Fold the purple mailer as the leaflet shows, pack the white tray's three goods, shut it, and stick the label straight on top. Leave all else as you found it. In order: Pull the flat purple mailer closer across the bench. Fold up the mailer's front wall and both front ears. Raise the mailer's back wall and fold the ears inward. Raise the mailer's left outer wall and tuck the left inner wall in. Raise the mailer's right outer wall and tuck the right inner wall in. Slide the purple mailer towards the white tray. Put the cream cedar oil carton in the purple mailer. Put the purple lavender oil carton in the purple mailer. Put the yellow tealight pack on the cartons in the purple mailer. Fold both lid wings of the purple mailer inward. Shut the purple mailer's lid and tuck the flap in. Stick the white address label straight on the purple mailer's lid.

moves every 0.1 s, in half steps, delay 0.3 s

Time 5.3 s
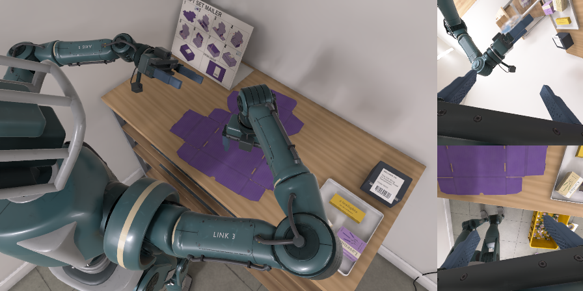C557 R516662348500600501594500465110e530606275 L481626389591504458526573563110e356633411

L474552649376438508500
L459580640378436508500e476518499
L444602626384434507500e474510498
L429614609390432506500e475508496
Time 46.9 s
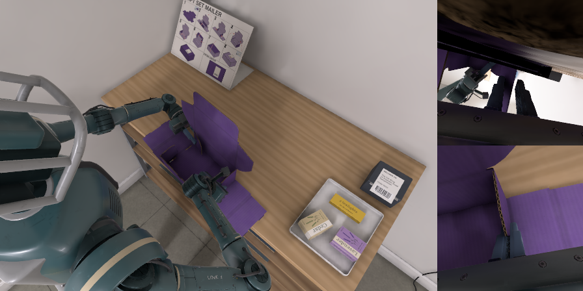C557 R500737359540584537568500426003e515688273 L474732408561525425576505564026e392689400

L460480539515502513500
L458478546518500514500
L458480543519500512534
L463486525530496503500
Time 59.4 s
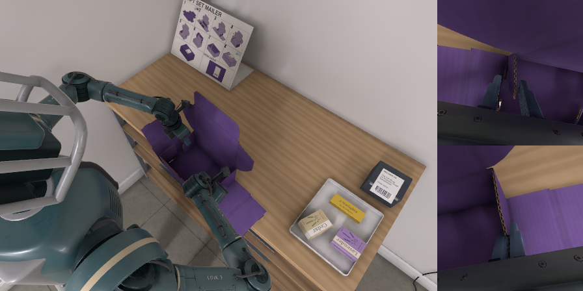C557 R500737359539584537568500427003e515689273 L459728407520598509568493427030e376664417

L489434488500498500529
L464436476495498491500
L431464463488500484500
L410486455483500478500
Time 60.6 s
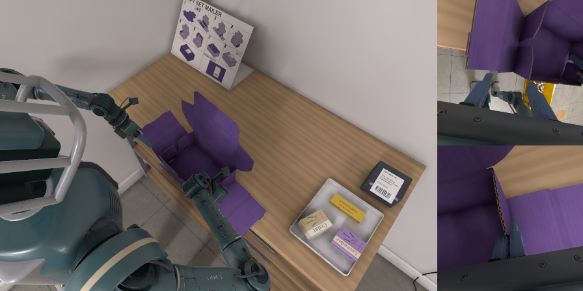C557 R500737359539584537568501427003e515688273 L423719396551585487560454435059e324651406

L451544547484498479500
L459536538487500482500
L479520522
L497506506497500497500
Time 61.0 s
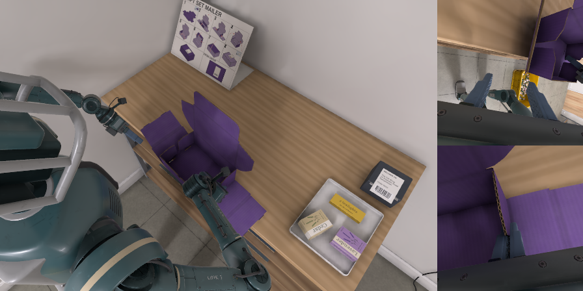C557 R500737359539584537568500427003e515688273 L412728406563574477554437443059e318647401

hold
hold
hold
L509502522499500499500
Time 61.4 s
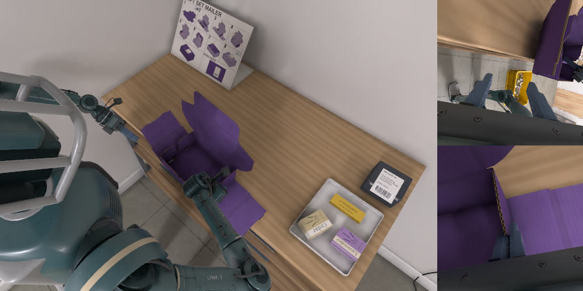C557 R500737359539584537568500427003e515688273 L409731408566571475551433446059e317648401

L519504542497500497500
L533504548
L541498539500500500510
L542482519
L536470497503498503500
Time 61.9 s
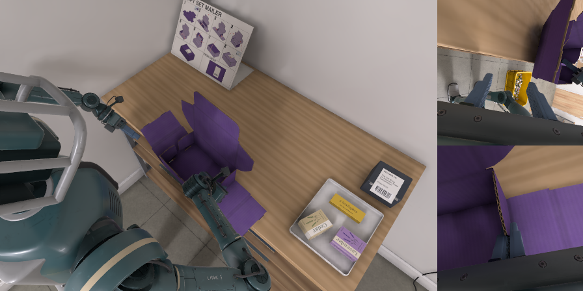C557 R500737359539584537568500427003e515688273 L412731414567570474550432446059e321651403

L533460480
L531458472503500503505
L534460466503500503500
L537464464503500503500
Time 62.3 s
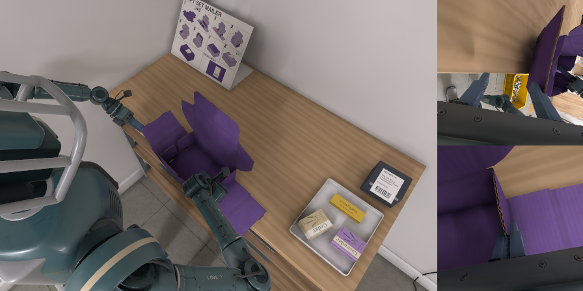C557 R500737359539584537568500427003e515688273 L420727416566571475551433446069e323652405

L540468461
L540472458501500501500
L542474457e522500515
L542480457500500500508
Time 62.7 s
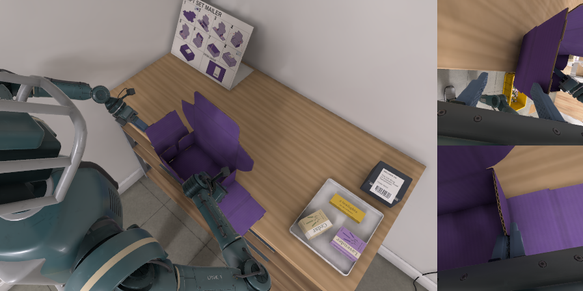C557 R500737359539584537568500427003e515688273 L428718408565572477552435445074e325651406

L537492461493504498500
L533504462487506498500
L531514469484508501500
L530518473484510501479
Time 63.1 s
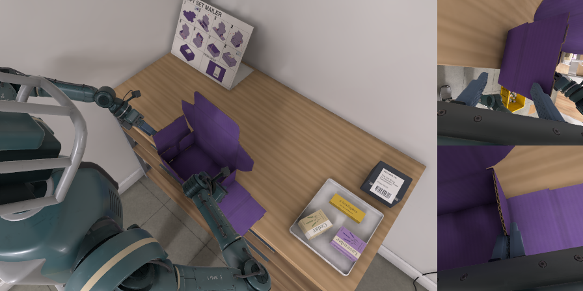C557 R500737359539584537568501427003e515689273 L435714400565573477552436444079e330652409

L529522476486512502500
L529526476486512502500
L531526477484512504500
L529528479487514506488
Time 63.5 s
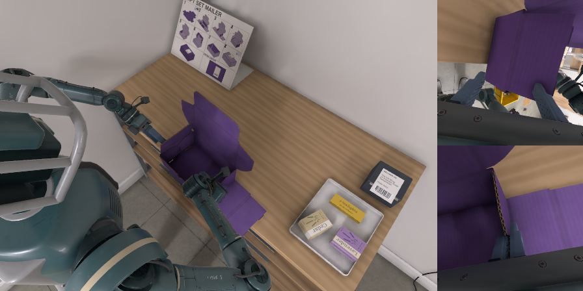C557 R500737359539584537568500427003e515689273 L442717393562569463548429449070e337657412

L524530481503516527500
L515536489523516549488
L507538496532516562500e613474529
L506538497530514559500
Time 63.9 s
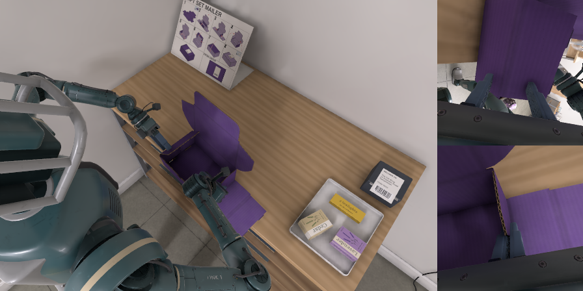C557 R500737359539584537568500427003e515689273 L447721389556567452546426451050e347662415

L504530499519508539500
L503524500509502516497
hold
hold
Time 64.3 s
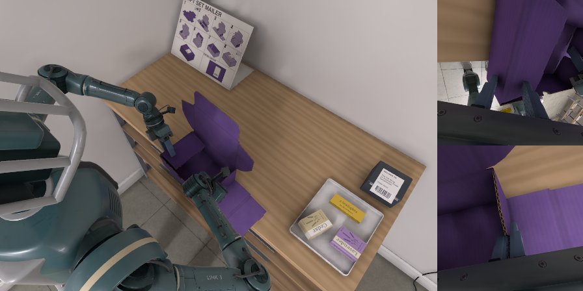C557 R500737359539584537568500427003e515688273 L448726388518592465563462433042e367657419

L501520499
hold
hold
L496518504
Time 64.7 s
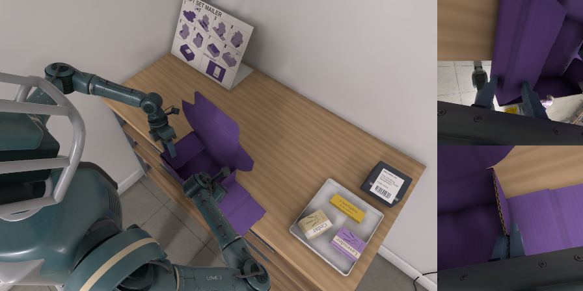C557 R500737359539584537568500427003e515688273 L448726388517592465563463432040e368657419

L490516512
L484514518
L481510520
L487500515497498497500
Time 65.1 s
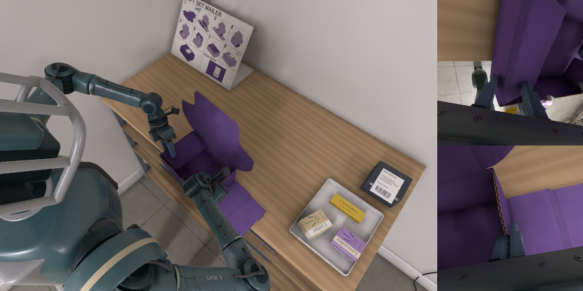C557 R500737359539584537568500427003e515689273 L448726389517592465563462432041e367657419

L492488510492496488500
L494480508489496483500
L498478504492496483503
L504488499
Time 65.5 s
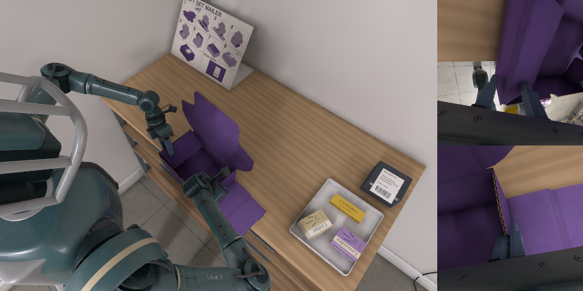C557 R500737359539584537568500427003e515689273 L445725391523589462562456435039e362657419

L509496492500498497500
L512500489504498502500
L510504491506498503500
L509514495505502509500
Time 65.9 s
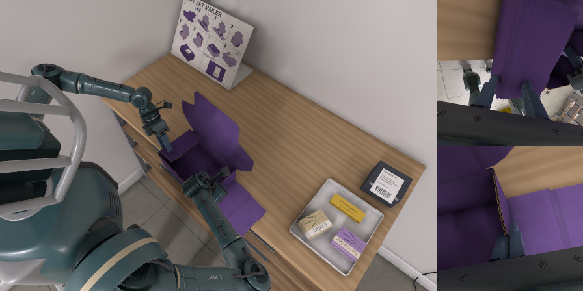C557 R500737359539584537568500427003e515688273 L446722391529587460560451437042e358657418

L506526497505504514500
L503532500506504519500
L500530500508504517500
L500520500505502512500
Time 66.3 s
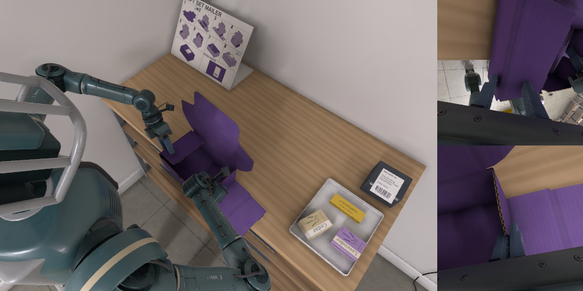C557 R500737359539584537568500427003e515688273 L447724389524590463562457434042e363657419

hold
L501504501
hold
L500506503499500501489
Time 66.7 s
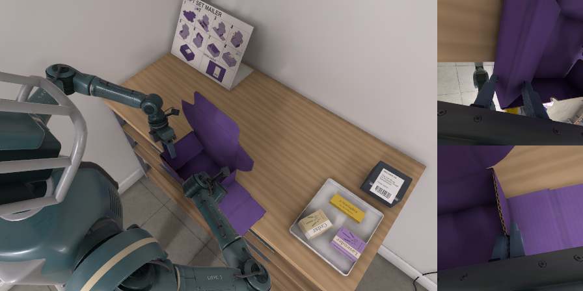C557 R500737359539584537568500427003e515688273 L447728389516593466564464432042e368658419

L498516504491504508500
L497532506491508519489e538508498
L494550505512506546500e592498494
L491558508535504565490
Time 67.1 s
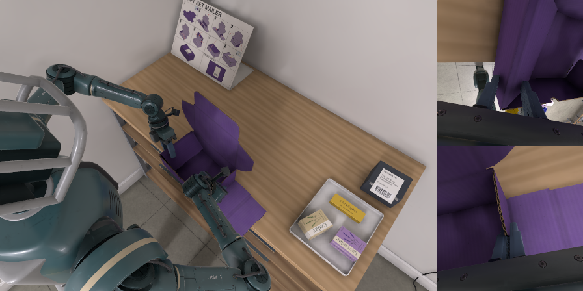C557 R500737359539584537568500427003e515688273 L447729389513592464564464432032e369659419

L495534510533502551473
L494516511
hold
L492512512
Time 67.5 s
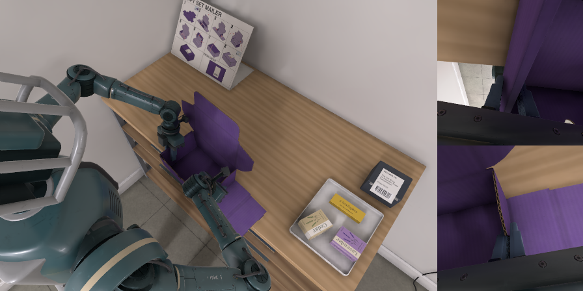C557 R500737359540584537568500426003e515689273 L446736390479595478569498427023e389658417

L494510511
hold
hold
L485510519504498504510
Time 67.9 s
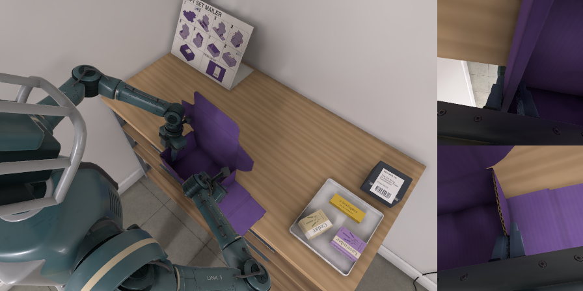C557 R500737359539584537568500426003e515689273 L446736390479595477568497427021e389658417

L478508526504498504505
L479502525
L486494518
L488488514
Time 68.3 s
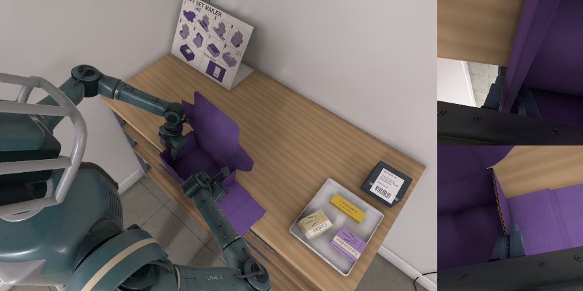C557 R500737359540584537568501426003e515689273 L445736392479595477569497427029e388658417

L490486512503500503500
L491490511
L492500510
L494528508
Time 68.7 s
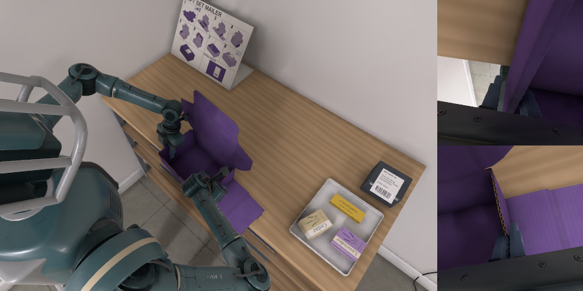C557 R499737359538584538568502427003e515689273 L444733393479595478569498427028e386656418

L494552508
L495550507
L493538507
L491526508
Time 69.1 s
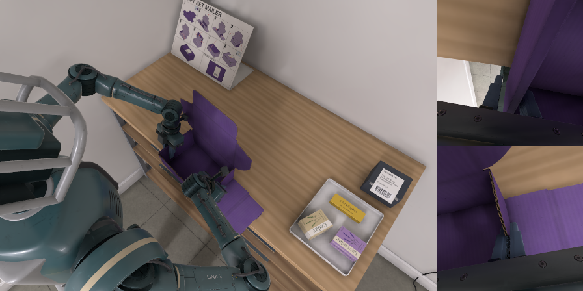C557 R499737359540584537568501426004e515689274 L444738393479595477569498427027e387658417

L490526509
L488530508
L487532506
L487532506
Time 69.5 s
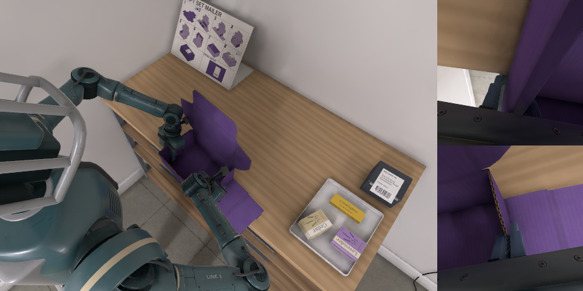C557 R499737359539585536567500426004e515689274 L444741393480596478568498427028e387660417

hold
hold
hold
L483532505
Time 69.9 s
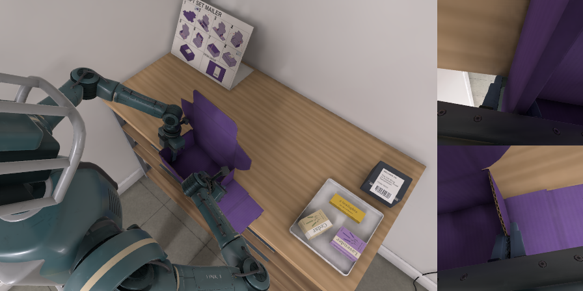C557 R499737359539585536567500426004e515689274 L445741394482596480568497427027e387660417

L483534505
L483538505
L483540505
L481544506e510514493
L481546506
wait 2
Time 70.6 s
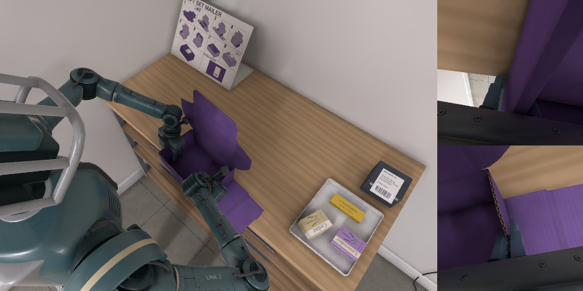C557 R499737359539585536567500426004e515689274 L445741394484597481568497427028e387660417

hold
hold
hold
L482524501
L485506498
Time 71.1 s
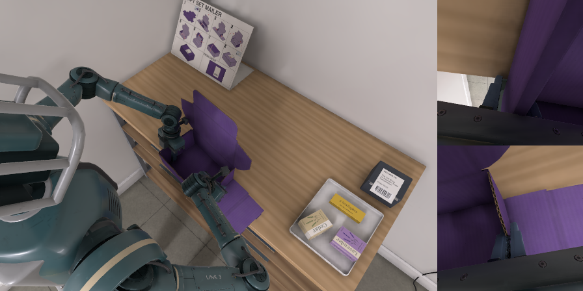C557 R499737359539585536567500426004e515689274 L445742394485597482568497427027e386660417

L486488494
L490474492494500514472
L499476493
L505488493
L505496493
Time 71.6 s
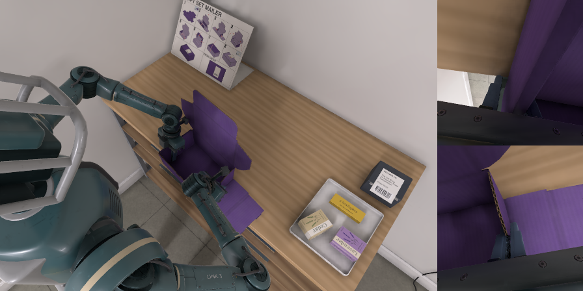C557 R499737359538585537568501427004e515689273 L444739393481596480569499427023e387659417

L508494490
L508494490
hold
hold
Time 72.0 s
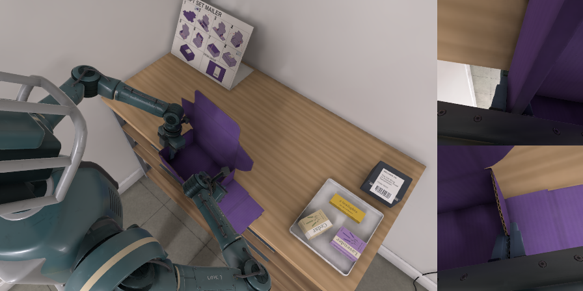C557 R500737359538585538569502427003e515688272 L445738392478596481569501427010e389658417

hold
L499496501494500500510
L494498508494500500508
L488500514
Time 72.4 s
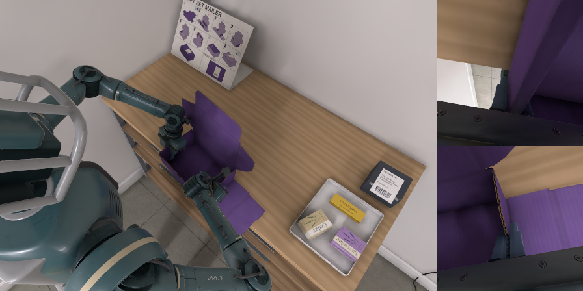C557 R500737359537585538569502427003e515688272 L445737392477596481569502427010e389658416

L488506514
L491516511
L491524511
L492526510
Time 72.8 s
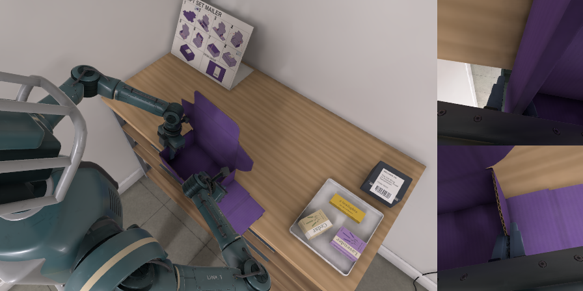C557 R500737359539584537568501427003e515689273 L444737393478595479568500427020e388658417

L491526508
L490526509
L490528509
L488530508e503508497
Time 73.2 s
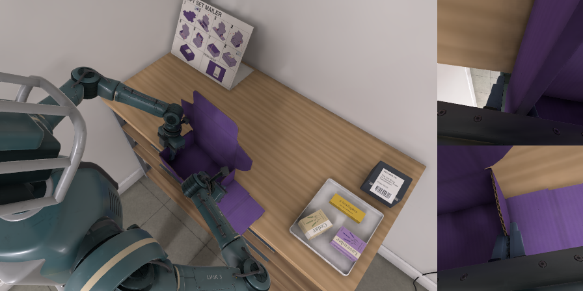C557 R500737359539585536568500426003e515689274 L444740393479595479568499427020e388660417

L487534506e503508497
hold
L484530506
hold
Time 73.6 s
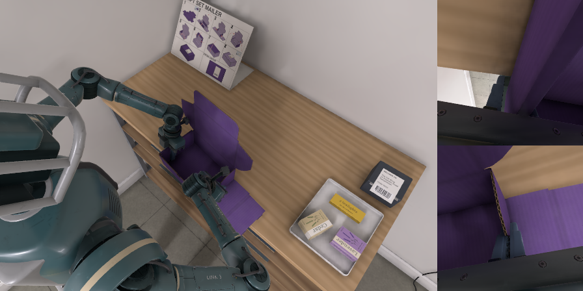C557 R500737359539585536568500426003e515689274 L444741394481596480568499427020e388659417

hold
L483532505
L483536505
L481540506
L481542506
L480544505
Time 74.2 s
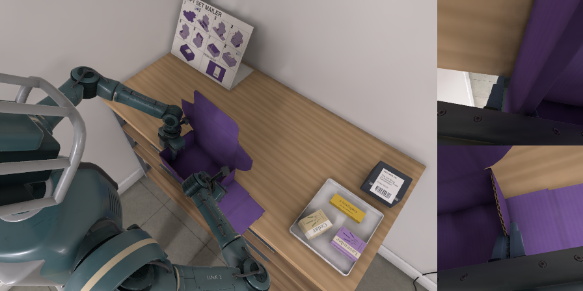C557 R500737359539585536568500426003e515689274 L445741394482597481568499427020e387659417

L478546506
hold
L477546505
hold
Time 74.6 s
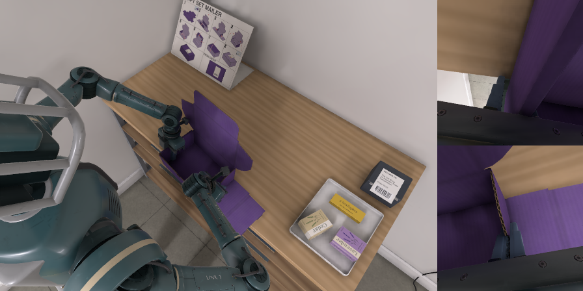C557 R500737359539585536568500426003e515689274 L445742394484597483568498427020e387659417

hold
hold
L479526500
L482506498
L486488494
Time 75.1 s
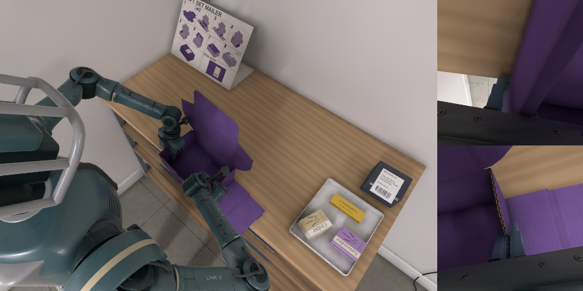C557 R500737359539585536568500426003e515689274 L445742394485597483568498427020e387660417

L490474492492500512480
L499476493494500508500
L500486497
L503494497
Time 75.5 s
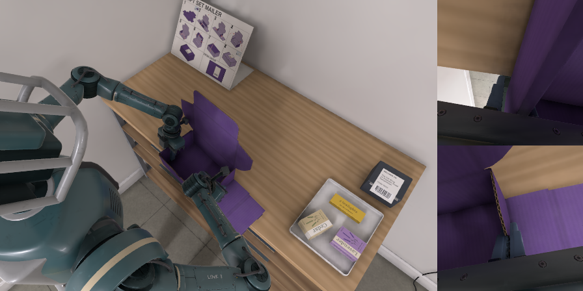C557 R499737359538584538568502427003e515689273 L444738393479596481569500427012e387659417

L503494494
L503494494
hold
hold
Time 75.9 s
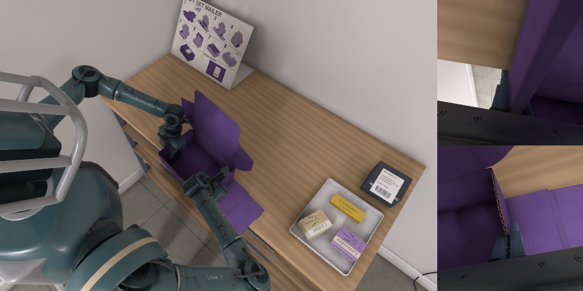C557 R499737359537584538569503427003e515689273 L444737392477596482569502427010e389658417

hold
hold
L497498503492498497510
L492500510492498497509
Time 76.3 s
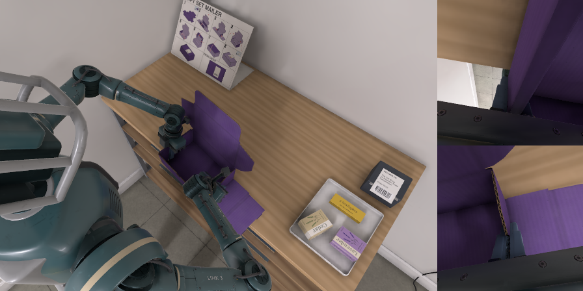C557 R500737359537584539569503428003e515688272 L444737392476596482568503427009e389658417

L487502515
L484508515
L487516515
L490524512e497504500
L491526511
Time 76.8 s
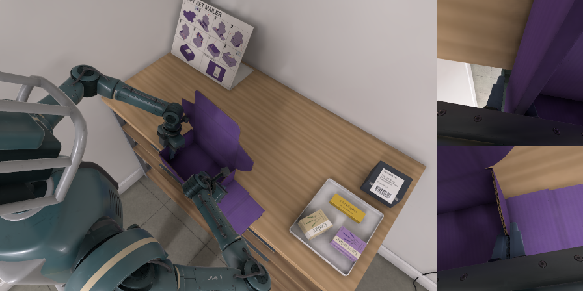C557 R499737359538584538568502427003e515689273 L443737393478595480569500427020e387658417

L491524511
L490526509
L490526509
L488528508
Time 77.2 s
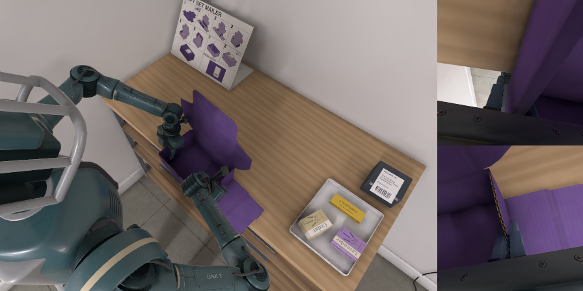C557 R499737359539584537568501426003e515689274 L443740394479595479568499427020e387659417

L488530508
L485530508
hold
hold
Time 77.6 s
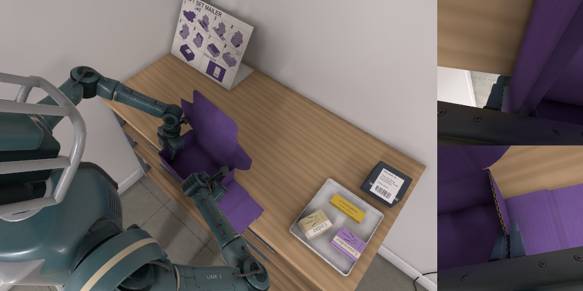C557 R499737359539585536568501426004e515689274 L444741394481596481568499427020e387659417

L487516504
R506512495501498499520 L489506499494500511480
L495504494
R505508493 L501506489
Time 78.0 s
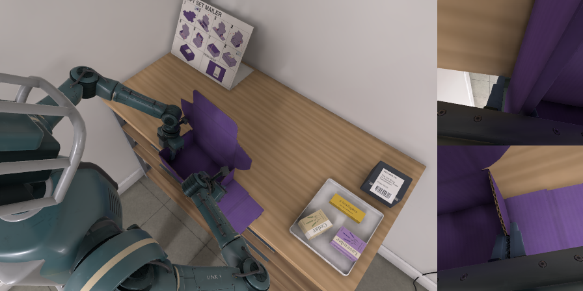C557 R499737359539585537568501426004e515689274 L444741394482597482568499427020e387659417

R492484488 L499514493494500505500
R480454481 L499516493
R473430476501500501500 L497520494
R470428476501500507500 L497524494
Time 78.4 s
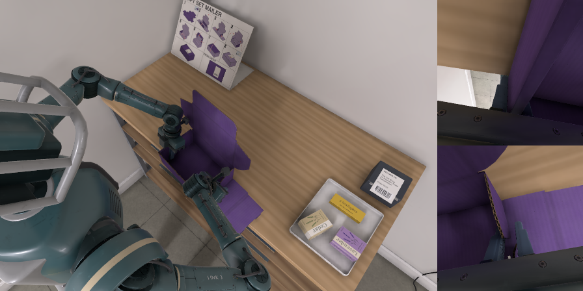C557 R499736358539585536568500427024e515688272 L444740394479596481569500427009e388659417

R466434471498500515500e514480495
R466448463496502522500e515480487
R469478445498500521500
R474512429501500516540
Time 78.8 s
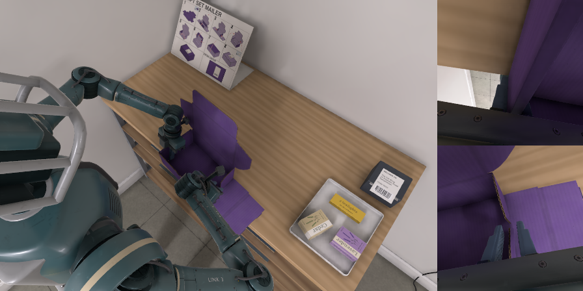C557 R492722352534586537568504427024e517685271 L444740393479596481569500427009e388659416

R478534423502500509540
R485546424506500503540
R497558435510502493536
R505568444516504485500
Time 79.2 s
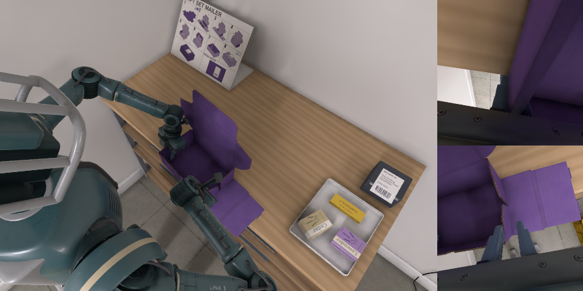C557 R487720340525590537567512427029e518684259 L444740393479596481569500427009e388659416

R511574450519504480500
R515576454521504478500
R527572462524504476500e475498449
R538564471525504471500e480500464
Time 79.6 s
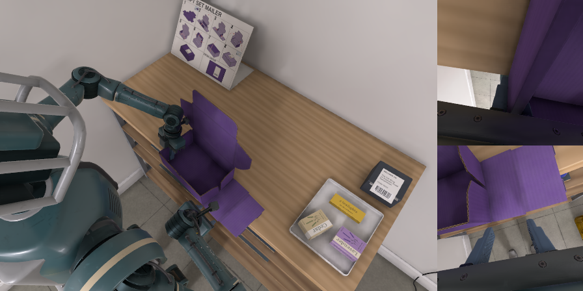C557 R486733326531584544567514427065e514683240 L444740393479596481569500427009e388659416

R543548488519504477500
R545532508513502485500
R547516528507502493500
R548504538503500497505
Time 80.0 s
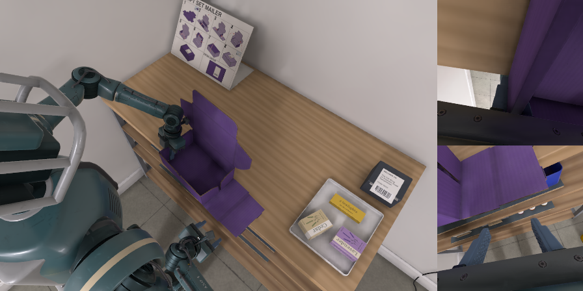C557 R492747319547568556567514427070e509684232 L444740393479596481569500427009e388659416

R541486527500500503500
R534472510498500507500
R523458498498498513500
R516448494498498518500
